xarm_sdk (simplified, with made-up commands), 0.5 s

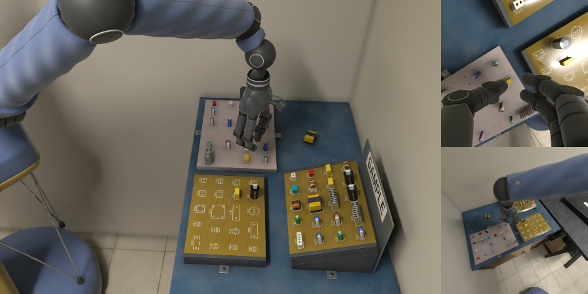R 559 -702 110, -6 -3 -100, -99 -10 6, 21, tips 0 -23 177, 15 21 178, -15 20 178. Base. Camera -195 -1270 928, 55 50 -67, 68 -73 0
arm.set_servo_cartesian([559.0, -702.0, 110.2, 176.6, -1.4, -84.1])
arm.set_gripper_position(117)
arm.move_thumb(0.0, -22.7, 176.8)
arm.move_index(15.2, 20.9, 178.2)
arm.move_middle(-15.2, 20.5, 178.4)
base.move(0.0, 0.0, 0.0)

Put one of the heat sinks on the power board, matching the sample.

arm.set_servo_cartesian([647.4, -620.6, 109.5, 177.7, -0.7, -109.7])
arm.move_thumb(0.0, -22.5, 176.7)
arm.move_index(15.2, 20.7, 178.2)
arm.move_middle(-15.2, 21.2, 178.4)
base.move(0.0, -0.1, 0.0)
